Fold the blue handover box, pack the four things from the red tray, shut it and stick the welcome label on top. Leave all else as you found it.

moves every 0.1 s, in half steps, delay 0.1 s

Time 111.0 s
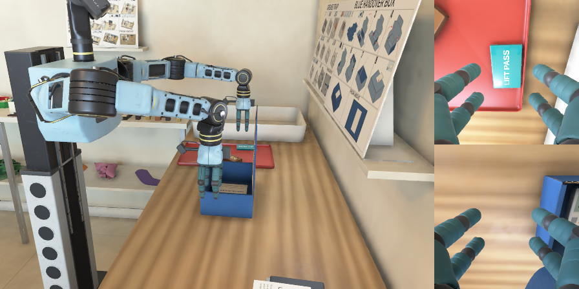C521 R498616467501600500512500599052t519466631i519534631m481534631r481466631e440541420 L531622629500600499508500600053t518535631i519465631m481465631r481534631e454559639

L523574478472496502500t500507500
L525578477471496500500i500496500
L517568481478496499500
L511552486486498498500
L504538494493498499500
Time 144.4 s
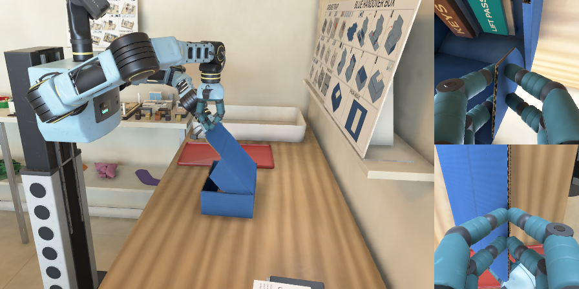C521 R497585517499600500401499515000t518495631i519508631m481506632r481494632e455526453 L512615544562566458532528591000t519504631i519490631m481491631r481506630e453566639

Rt500505498i500492496m500489495r500511495
hold
Lt500496499i500509496m500508496r500497499
Lt500499500i500499500m500499500r500499500
Lt500502500i500498500m500498500r500502500
Lt500504500i500496500m500496500r500505500
Lt500514499i500491499m500491499r500512500
Lt500523499i500479499m500479499r500525500
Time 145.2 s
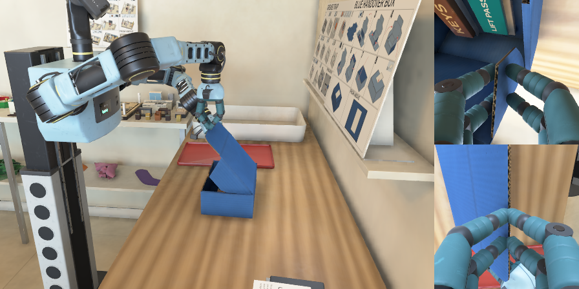C521 R497585517499600500401499515000t518498630i519505630m481506632r481494632e455527453 L512615544562566457532529590004t519507631i519486632m481488632r481508630e453566639

Lt500530498r500522501
Lt500523498i500487500m500486500
Lt500508500
Lt500498501i500499500
hold
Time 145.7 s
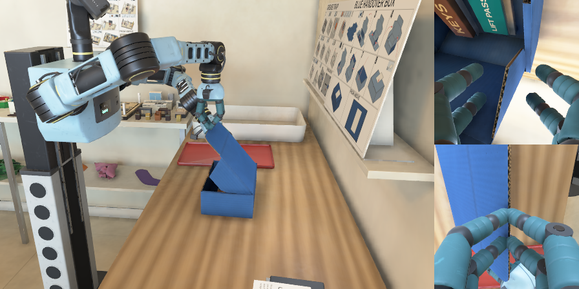C521 R497585517499600500401499515000t518498630i519505630m481506632r481494632e455527453 L512615544562566457532529590053t519537630i519468631m481468631r481531631e453566639

hold
L489490505
L475476516500502500500
L465462530499500503500
L463456544496496511500
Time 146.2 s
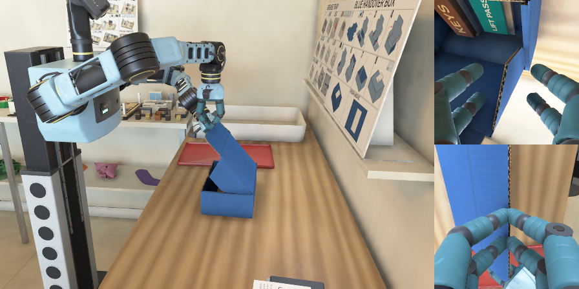C521 R497585517499600500401499515000t518498630i519505630m481506632r481494632e455527453 L511614545562566457532529590049t519533631i519468631m481468631r481532631e452566640

L479456563489482529500
L499460587479466554500
L523466582472446566500
L545476554467426566500
L562486519470414563500
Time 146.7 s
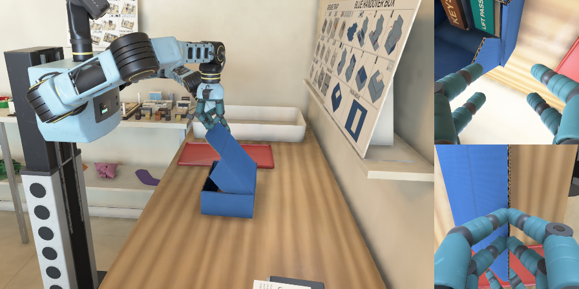C521 R497585517499600500401499515000t518497631i519505630m481506632r481494632e455527453 L509605561549578461500545589049t519533631i519468631m481468631r481532631e441559648

L570492502473408559500e574490452
R498500496e498496501 L571494491475404556500
L567496482477402549500
L563500466479398541500
L560506449484394532500
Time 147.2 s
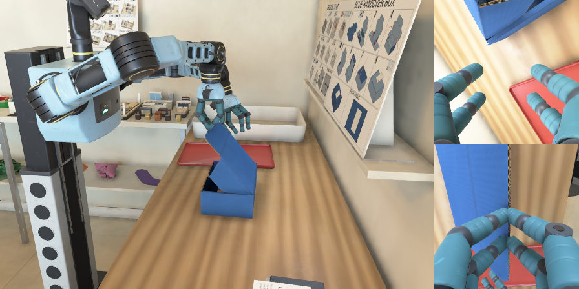C521 R497585517499600500401499515000t518497631i519505630m481506632r481494632e455526453 L523604561536590473427545552049t519533631i519468631m481468631r481532631e455557638

L559510437486392527500
L559510432489390523500
L555512430488390521500
L551514430487390519500
L541522423483390515500e540504379
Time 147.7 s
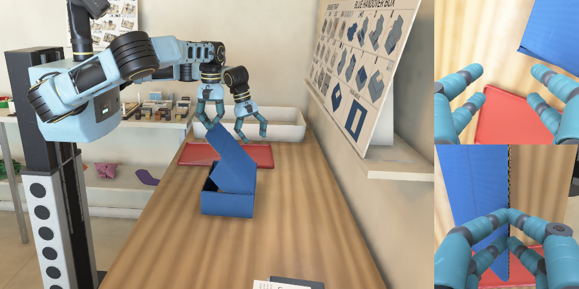C521 R497585517499600500401499515000t518497631i519505630m481506632r481494632e454526453 L536607549530595491407527477049t519533631i519468631m481468631r481532631e471558616

L529530416476390511500
L520534411471390505500
L515538409470390503500
L511542411473400499500
L506548413478416499500
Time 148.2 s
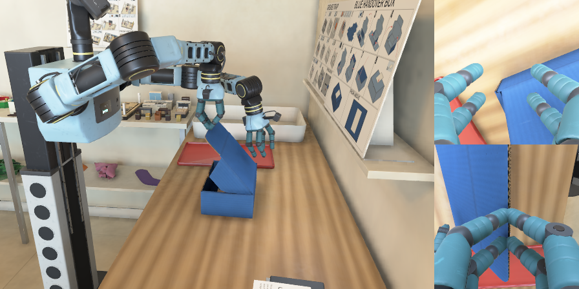C521 R497585517499600500401499515000t518497631i519505630m481506632r481494632e454526453 L542614531526597496453509412049t519533631i519468631m481468631r481532631e477561593

L500554420484442499500
L495560429490468498500
L490558445
L488550466
R490508502499500489500 L490536483
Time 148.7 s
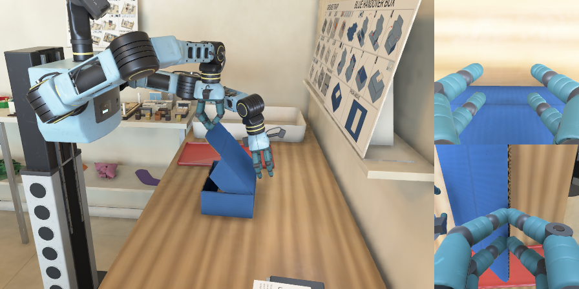C521 R497585517499600500401499515000t518497631i519505630m481506632r481494632e454526453 L542625516526596497486500401049t519533631i519468631m481468631r481532631e475566574

R478520504495500471500 L493522494
R464532504493500452500i500494498 L495510498
R458540504491500443500e471458489
R459546506492500440500e472454507 Le501494497
R463548506492500440500
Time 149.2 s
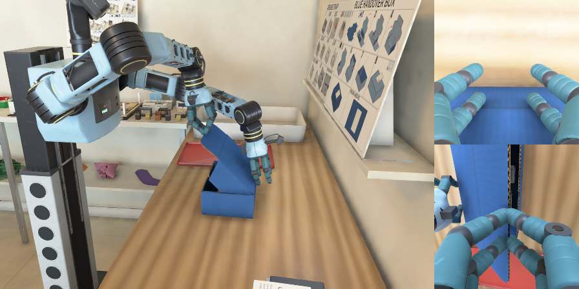C521 R492590517527596496405527514000t518497630i519505630m481506632r481494632e451521450 L541629514527596496485500401049t519533631i519468631m481468631r481532631e475569572

R467550505492500440500
R471552505491500438500
R475556503492500440500
R481562502492500442500
R487566502493500448500
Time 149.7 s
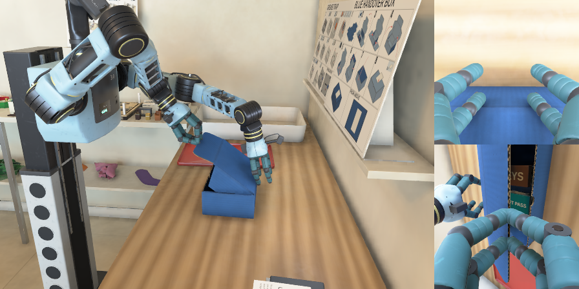C521 R485600518566575490426567511000t518498630i519504630m481505631r481496631e448513460 L541629514527596496485500401049t519533631i519468631m481468631r481532631e475568572

R494570501494500454500
R501570502495500462500m500492497r500507497
R505568502498498472500m500491497e534574568 Lr500501500
R509562500499498483500m500491496e536574534 L494496501
R511550499r500508496e530564508 L493490499
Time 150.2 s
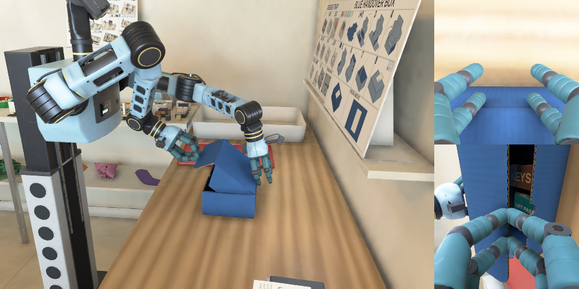C521 R485612518584553488447585508000t518497631i519505630m481505631r481497631e454522482 L542629514527596496485500401049t519533631i519468631m481468631r481532631e475568572

R510536498m500490495e521544497 L487482502500500504500
Rt500503499i500496498m500494497r500505498 L478472501501500511500
R504508498t500504498i500495497m500492496r500506497 L469468504502502513500
R505508497i500493497m500491496r500507497e506512490 L459466506502502510500r500500499
R510510498t500506497i500490496m500488494r500509495e510520484 L452468507
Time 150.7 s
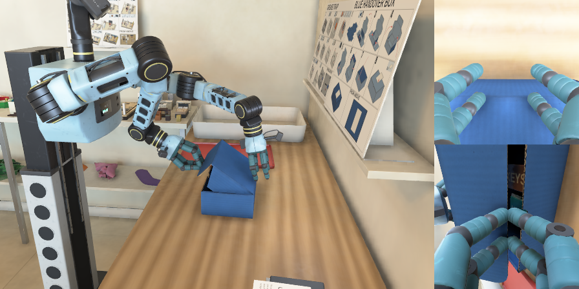C521 R487619518586550488450586507000t518496631i519508631m481507632r481495631e458531483 L539626514523597496485500401049t519533631i519468631m481468631r481533631e475566574

R514512498t500507497i500488495m500486493r500512494e512524479 L449466509502500504500
R518510496t500508496i500486494m500484492r500514493e510522480 L444466509
R521508497t500509495i500485492m500483491r500515492e510520475 L442464508
R518508496t500510495i500484492m500482491r500516492e508520481 L438462509
R518508496501500502500t500511494i500482491m500480489r500518490 L436462510r500500501
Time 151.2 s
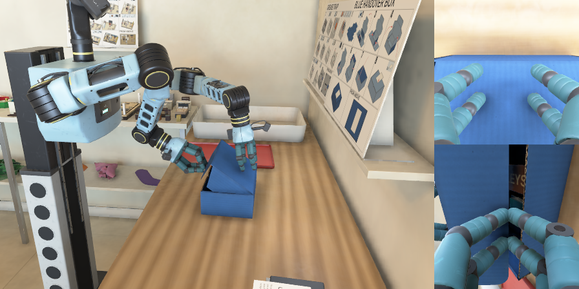C521 R490622518585551488450586507000t518496631i519507631m481506632r481496631e460535479 L527617516521598497485500401049t519533631i519468631m481468631r481533630e477564583

R518512496t500512494i500480490m500478488r500520489 L440468508
R522516496500500504500t500513493i500479489m500477487r500521488 L448478507
R521514497500500504500t500514493i500478488m500476486 L461488505
Rt500514492i500477487m500474485r500522487
R505502497t500515492i500476486m500473484r500523486
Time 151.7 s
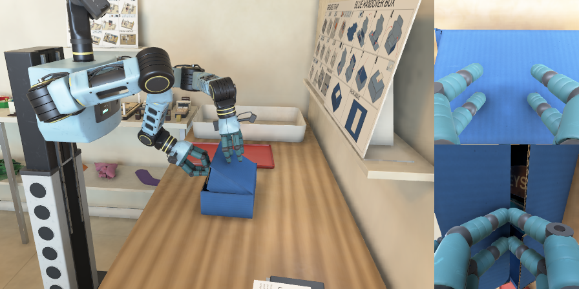C521 R494625517584553488448585507000t518497630i519507631m481506632r481496631e461537476 L517612518521598497485500401049t519533631i519468631m481468631r481533631e477562590

Rt500516491i500475485m500472483r500524485
Ri500474484m500471482r500525484
Rt500517490i500473483m500470481r500526483 Lr500499500
L496504500t500495500i500505500m500505500r500495500
R496500500t500509494i500482489m500480487r500516489 L491514500
R489502501t500492499i500502497m500501496r500496498 L485524501t500495500i500505500m500505500
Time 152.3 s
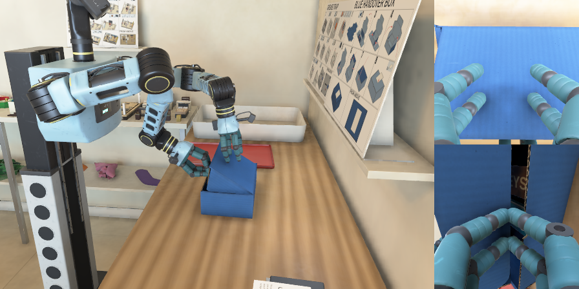C521 R495625517584553488447585507000t518497630i519507631m481506632r481497631e461538476 L516612518521598497485500401045t519531631i519469631m481469631r481532631e477562591

R485500501501502502500t500480501i500516500m500516499r500481501 L481532502t500496500i500504500m500505500r500495500
R482496500502502504500i500517501m500518500r500480501 L479536503r500495500
R478486491502500513500t500481502i500515502m500515501r500482502 L482538504t500499500i500501500m500501500r500498500
R476474478503500521500t500485502r500485501 L484540503t500496499i500506499m500506499r500493499
R480464457505500529500t500486501m500503500r500487501 L487540502500500504500t500493498i500512497m500511497r500488497
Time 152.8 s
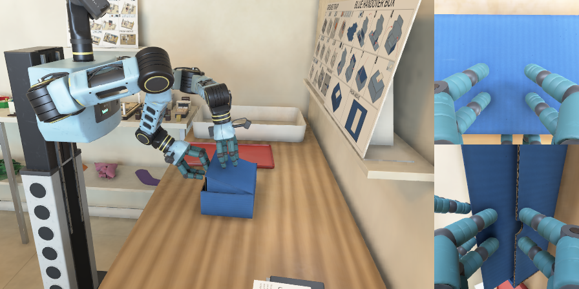C521 R491625516581557488444582508024t518482630i519522631m481522631r481482630e461537475 L513617519521598497485500401036t519526631i519474631m481474631r481530631e477565592

R485460441505500533500t500488501r500489501 L491536500502500508500t500491498i500514496m500514496r500485497
R485460432505500535500t500500501r500498500 L496528500502500510500t500502501i500497501m500498501r500499501
R486462429505500535500t500505500r500503500 L495524498503500512500i500492502m500492502
R494468427506500532500 L496520500502500510500m500491502r500507502
R506474429505500529500 L497514499501502506500m500494501r500507502e500500491
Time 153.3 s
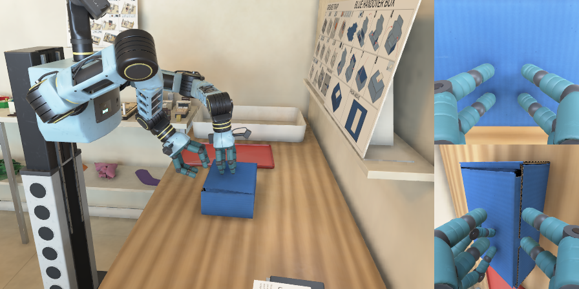C521 R488617503566575491426566511034t518473631i519524631m481524631r481473631e455526455 L511624519514599498485500401030t519524631i519478631m481478631r481522630e476569591

R513480430503500525500t500502500e448496399 L498510501500500504500t500501500
R520482424502500523500e449524391 L498504501500500504500r500505501
R530484404504500522500e437558371 L501484506m500499500r500505501
R540488379504502522500e424584361 L501462511501500502500m500500501r500505501
R541492361508510516500e411596372 L500460509m500501500r500501500
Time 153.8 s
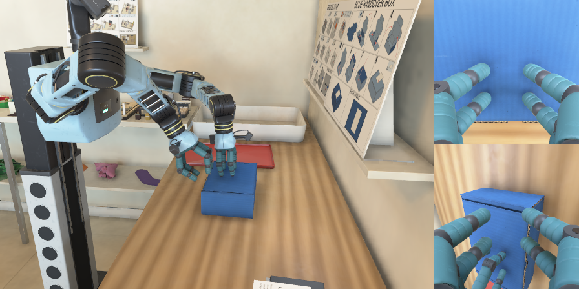C521 R492613486550586494415551513032t518476631i519524631m481524631r481475631e443526431 L511625519510599498485500401034t519525631i519475631m481474631r481527632e476569591

R536494357512524512500e408598395 Lm500501500r500498499
R529500365528554502500e413578424
R524504374540584496500
R522506383550606490500
R520506389554614488500 Lr500499500
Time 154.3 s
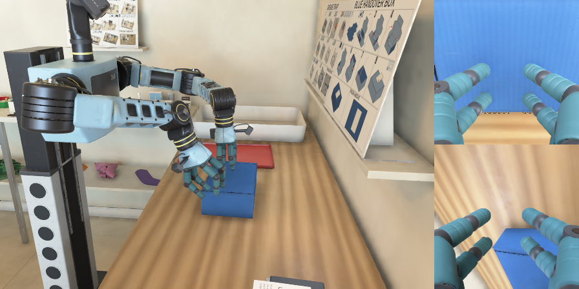C521 R498613459544590495419541542032t518476631i519524631m481524631r481475631e423544409 L512621520510599498485500401034t519525631i519475631m481475631r481526631e477566592

R521506390554616488500
R520506389555616490500
R522508388555614490500 L501498506500502500500
R520508389557614489500 L504496514500504500500
R521512390556614487500e480510496 L514490540502512499500
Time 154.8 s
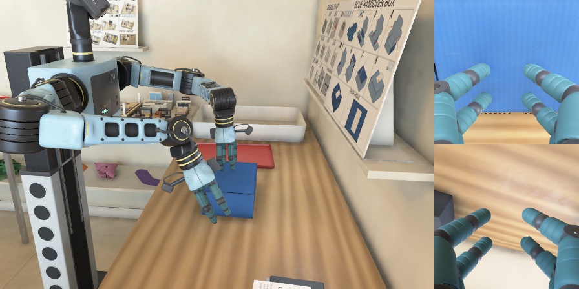C521 R504615432546589494495510599032t518476631i519524631m481524631r481475631e411551403 L512621520510599499484500401034t519525631i519475631m481475631r481526631e477566592

R521516390558614488500e488506497 L526484565502522499500
R521516390558614486500e497506499 L534478586502528499500
R521518390558614486500e504508500 L538476590503530501500
R520520389558614486500e510504502 L538476590504530500500
R522520388559612485500 L538476590504530500500
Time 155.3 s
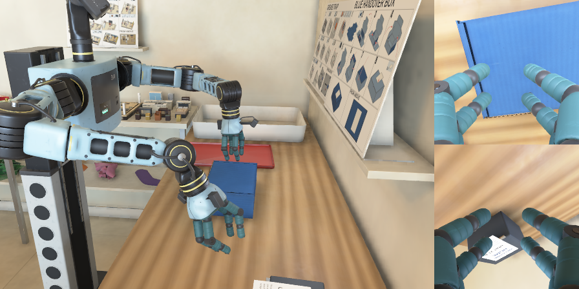C521 R508619411548588493564471571032t518476631i519524631m481524631r481475631e408554403 L517617533510599498470501405034t519525631i519475631m481475631r481526631e475565602

R522520388559612485500 L538476590504530500500
R519518396556606487500 L535478588504530498500
R512510428538576491500 L525486563502520499500
R508504465520540495500 L512492534
hold
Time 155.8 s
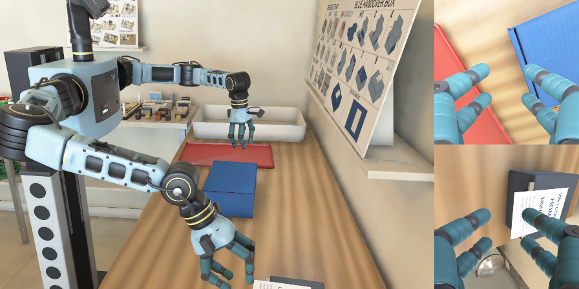C521 R513623387549587491586450487032t518476631i519524631m481524631r481475631e412555404 L526613551510599498450504414034t519525631i519475631m481475631r481525631e473562612

hold
hold
hold
R497496504
L499500503500502500500
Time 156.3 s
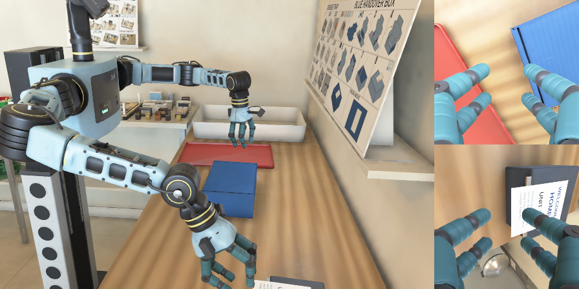C521 R514623386549587491585450484032t518476631i519524631m481524631r481475631e413555404 L526613552510599498450504414034t519525631i519475631m481475631r481525631e472562613

hold
hold
hold
R509516500497500484500
R518530500493500472500
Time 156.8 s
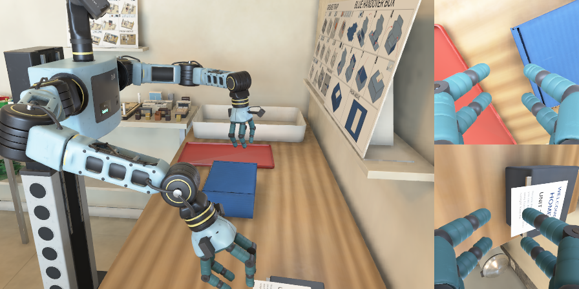C521 R514623386550586490585450484032t518476631i519524631m481524631r481475631e413555404 L526613552510599499449504414034t519525631i519475631m481475631r481525631e472562613

R524534500494500468500
R528526498494498469500
R530516499495498476500
R530510497496498482500
R520504500
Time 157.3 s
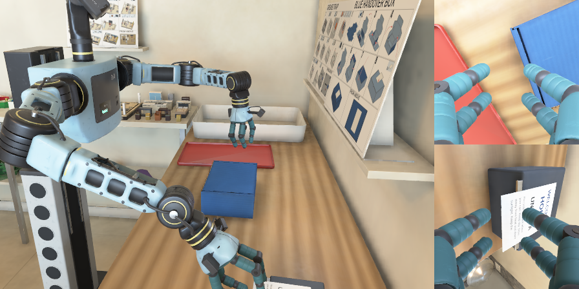C521 R520629385566574487573433487032t518476631i519524631m481524631r481475631e413558404 L526613552510599499449504414034t519525631i519475631m481475631r481525631e472562613

R509500500499500494500
hold
hold
hold
R499498503
Rt500505500i500495500m500495500r500505500
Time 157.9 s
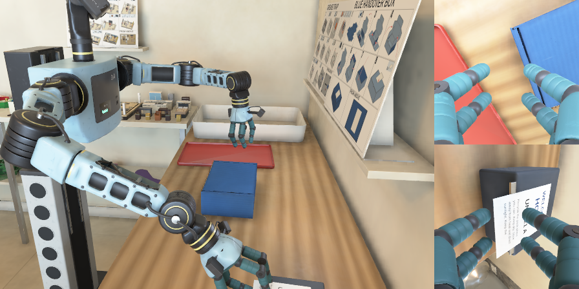C521 R522629385569572487570430487032t518476631i519524631m481524631r481475631e415559404 L526613552510599499449504414034t519525631i519475631m481475631r481525631e472562613

hold
Rt500505500i500495500m500495500
Rt500505500i500495500m500495500r500505500
Rt500505500i500495500m500495500r500504500
Rt500505500i500495500m500495500r500504500
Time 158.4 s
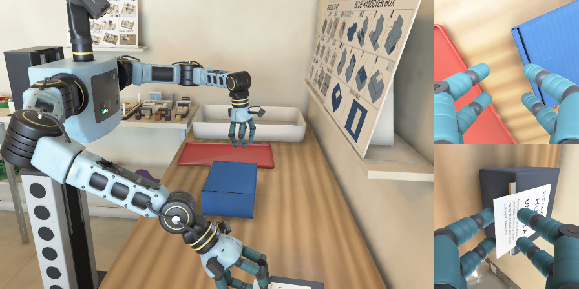C521 R522629385569572487570430487019t518483631i519518631m481518631r481481631e415559404 L526613552510599499449504414034t519525631i519475631m481475631r481525631e472562613

Rt500505500i500495500m500495500r500504500
Rt500505500i500495500m500495500r500504500
Rt500505500i500495500m500495500r500504500
Rt500505500i500495500m500495500r500504500
Rt500505500i500495500m500495500r500504500
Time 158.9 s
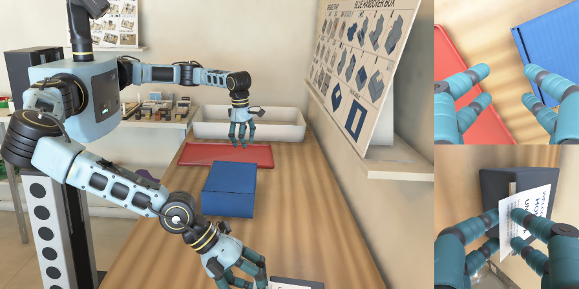C521 R522629385569572487570430487005t518490631i519511631m481511631r481486631e415559404 L526613552510599499449504414034t519525631i519475631m481475631r481525631e472562613

Rt500505500i500495500m500495500r500504500
Rt500501500i500499500m500499500r500504500
Rt500500499i500500499r500504500
R499492503m500500499r500505500
R499482503t500506498i500493497m500493497r500504498
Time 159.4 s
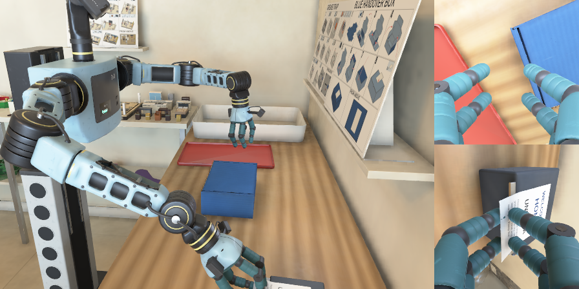C521 R522629385569572487570430487001t518492632i519510632m481509632r481491631e415559404 L526613552510599498449504414034t519525631i519475631m481475631r481525631e472562612

R499466503t500510496i500485494m500486494r500510495
R499450503t500514494i500479490m500479490r500516491
R501434502i500480490m500480490e492480497 Le501502497
R503418501r500515491
R505412511501500502500m500483491
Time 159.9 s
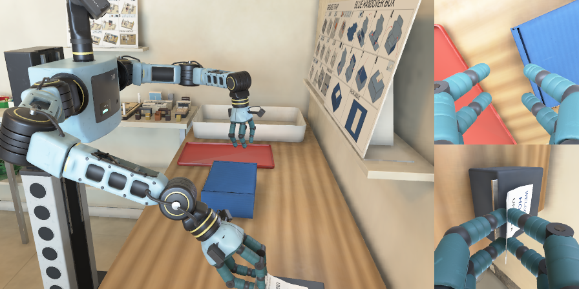C521 R523621385569572487570430487000t518495630i519507630m481505630r481494630e413557404 L526613552510599498449504414034t519525631i519475631m481475631r481525631e472562613

R502414528500500504500
R495432560
R485456600
R476476631
R472488646500498500500
